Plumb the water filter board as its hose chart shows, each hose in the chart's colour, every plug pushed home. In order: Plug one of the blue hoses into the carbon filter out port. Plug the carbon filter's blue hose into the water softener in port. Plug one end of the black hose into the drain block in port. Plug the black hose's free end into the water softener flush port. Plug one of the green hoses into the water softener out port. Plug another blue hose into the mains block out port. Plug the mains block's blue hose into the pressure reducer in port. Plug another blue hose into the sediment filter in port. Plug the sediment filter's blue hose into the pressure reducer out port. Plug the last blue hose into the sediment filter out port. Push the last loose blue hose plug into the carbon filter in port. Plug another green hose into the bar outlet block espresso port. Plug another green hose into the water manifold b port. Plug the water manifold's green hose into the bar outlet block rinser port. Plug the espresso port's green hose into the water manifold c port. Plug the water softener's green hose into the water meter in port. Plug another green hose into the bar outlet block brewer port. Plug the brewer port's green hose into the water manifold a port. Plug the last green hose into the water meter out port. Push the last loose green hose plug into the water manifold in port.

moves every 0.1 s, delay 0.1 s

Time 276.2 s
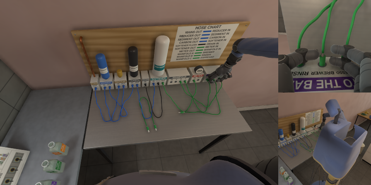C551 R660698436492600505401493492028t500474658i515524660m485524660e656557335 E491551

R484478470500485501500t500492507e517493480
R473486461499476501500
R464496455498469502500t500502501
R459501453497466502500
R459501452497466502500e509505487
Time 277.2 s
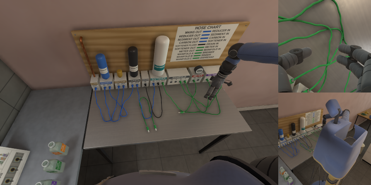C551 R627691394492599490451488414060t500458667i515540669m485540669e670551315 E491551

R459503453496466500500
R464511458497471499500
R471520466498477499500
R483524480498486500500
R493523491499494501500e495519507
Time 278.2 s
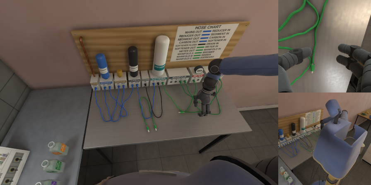C551 R606703369502598483511483402060t500458667i515540669m485540669e666556321 E491551

hold
R500511498
R500522497
R499527496
R499525497
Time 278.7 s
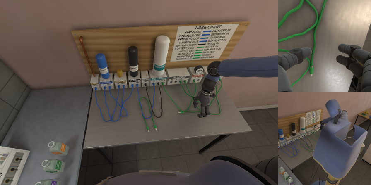C551 R606708369502598483511482402060t500458667i515540669m485540669e665558323 E491551

R499520496e497516502
R500513493e502515495
R501506484
R502501475
R503500471t500500501
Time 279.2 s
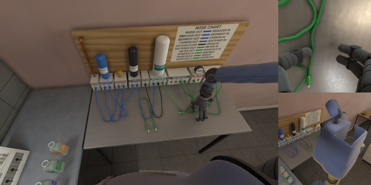C551 R607717366502599483511483402060t500458667i515540669m485540669e665564322 E491551

R503499471
R502494476
R500487483t500502498i500496494m500496494
R494479496500499501500t500512491i500488491m500488491
R488476506502498501500i500488492
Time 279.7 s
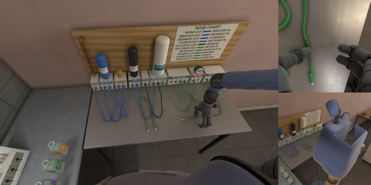C551 R608715354502599483511483402059t500458667i515539668m485539668e671563314 E491551

R481483515504497502500i500490496m500490496e498493505
R475493519506495503500t500503498i500494499m500493499
R473497520506495503500t500502500i500495500
R474498519506495503500t500502500m500497500
R475497518506495504500t500503500m500498500
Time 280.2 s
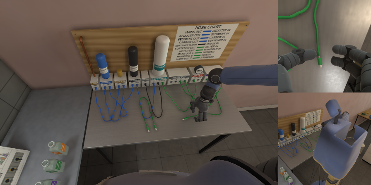C551 R596708363498600492519493402032t500471658i515524660m485524660e669561318 E491551

R479497516506496504500t500504500i500500499m500499500
R487498508504498502500t500506499i500498499m500498499
Rt500502500i500499500m500499500
Rt500502499i500497500m500497499
Rt500499501i500500501m500501501
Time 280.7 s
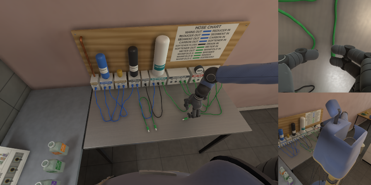C551 R589708369495600499523500403024t500476658i515523659m485522660e667562319 E491551

R499498498500499500500m500501500
R500499493500496500500
R501499487500493500500i500501500
R501499483500492500500
R501499484500492500500
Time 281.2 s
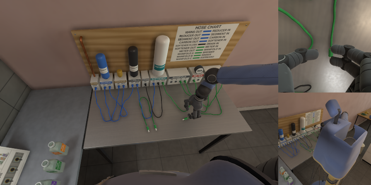C551 R589708366495600498529500404025t500475659i515522660m485523660e668562318 E491551

R501499490500495500500
R500498495500498500500
hold
hold
R497509499e496502506
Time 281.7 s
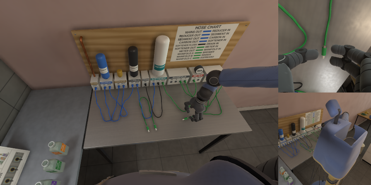C551 R590708362495600498536500407025t500475659i515523660m485523660e670562316 E491551

R496520498
R495523499501501500500
R497520499
R498515498
R499511498t500505500i500496500m500496500
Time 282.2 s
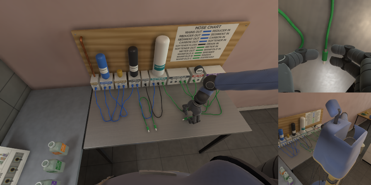C551 R589718362495600498535500406025t500475659i515523660m485523660e667566319 E491551

R499506499i500495500m500495500
R499502499t500505500i500495500
Rt500504500i500495500m500495500
Ri500495500m500495500
Rt500503499i500496500m500495500
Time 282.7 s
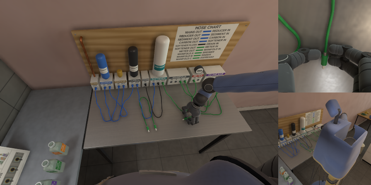C551 R589722362495600499535500406014t500481659i515517660m485518660e666567321 E491551

Rt500504499i500496500m500495500
Rt500499500i500496501m500501500
R499499499i500496501
Ri500495500
Ri500495500
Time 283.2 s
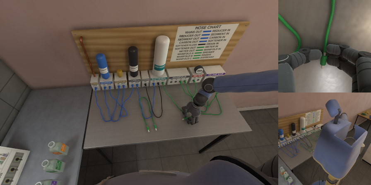C551 R589721362495600499535500406010t500482659i515512660m485515660e666567320 E491551

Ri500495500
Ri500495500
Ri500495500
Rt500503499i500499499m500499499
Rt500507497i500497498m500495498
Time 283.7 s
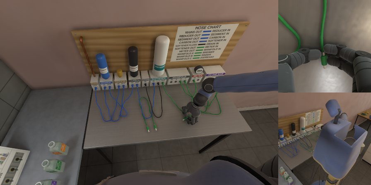C551 R589721362495600499535500406008t500481659i515506660m485516660e666567321 E491551

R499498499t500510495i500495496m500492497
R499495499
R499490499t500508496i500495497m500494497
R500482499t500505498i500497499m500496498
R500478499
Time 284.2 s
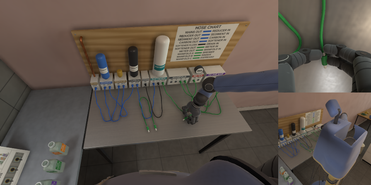C551 R588720362495600499535501406005t500483658i515506659m485515660e667567320 E491551

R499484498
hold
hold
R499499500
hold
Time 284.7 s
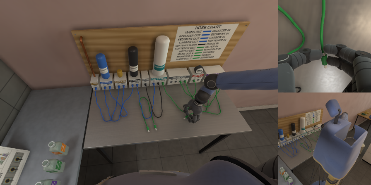C551 R589714362495600499535501406005t500484658i515506660m485515660e668565318 E491551

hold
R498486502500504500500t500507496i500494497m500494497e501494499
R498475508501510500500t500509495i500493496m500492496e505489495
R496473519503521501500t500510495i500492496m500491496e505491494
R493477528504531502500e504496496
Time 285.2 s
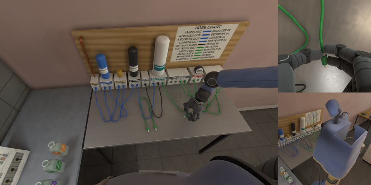C551 R588709364494600500529501404004t500484658i515506660m485515660e669562317 E491551

R492483534506537503500t500512493i500491495m500489495e499499501
R491488535506539502500t500514492i500489494m500487494e495500508
R491490535506539501500t500516490i500487492m500486492
R491490535507539499500t500517489i500486491m500484491
R491490535507539498500t500519487i500485490m500482490
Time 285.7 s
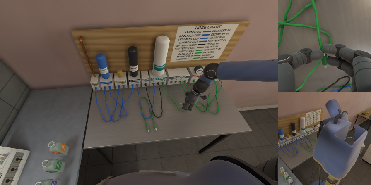C551 R585701382495599513463511408002t500485658i515505660m485515660e667561320 E491551

R490490535507540498500e476503531
R490491535506540497500t500519488e468503538
R490491536505539496500e462504542
R490491536505539495500e457504544
R490493536504537494500i500485490
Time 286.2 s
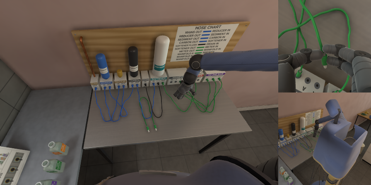C551 R581697402513597521412521458002t500486658i515504659m485515660e653563338 E491551

R490498535503530495500e453503540
R492504532502521496500e456496535
R496508527501511497500e466499525
R497510521e478504515
R499507511500501499500e491505506
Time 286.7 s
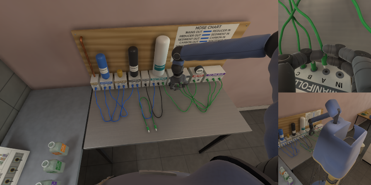C551 R578698421529594515404529504002t500486658i515504659m485515660e632563356 E491551

hold
Rt500518489i500486491m500483491
Rt500515491i500488493m500485493
Rt500511493i500491495m500488494
R498498502501500498500t500509495i500493496m500490495
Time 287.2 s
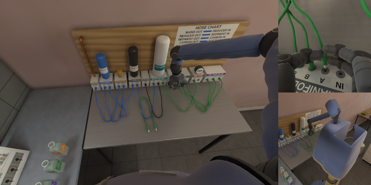C551 R578700424530594515405529505002t500486658i515504660m485515661e629563358 E491551

R498497504502501497500
R498497504
R499498502
R499498502
R499498503
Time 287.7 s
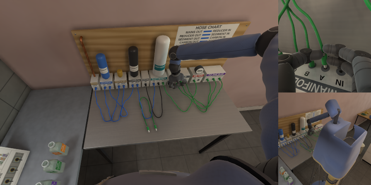C551 R578700426532593516405532506003t500485659i515505660m485515661e627563360 E491551

R498498505
R498498505
R499498503
Rt500512493i500491494m500488494
Rt500514492i500489493m500487493
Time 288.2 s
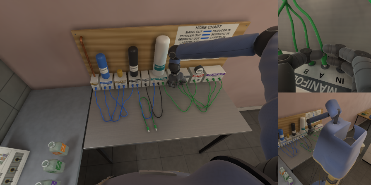C551 R578700428532593516405532506003t500485659i515505660m485515661e626564361 E491551

Rt500516490i500488492m500485492
Rt500517489i500486491m500484491
Rt500520487i500484490m500481490
R498498503
R497498505
R497498506
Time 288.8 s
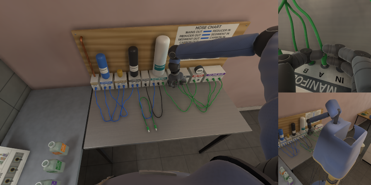C551 R578700429532593516405532506002t500485659i515504660m485514661e625564361 E491551

R498497506
R498497508m500482489
R497498510
R497498512
R497498511
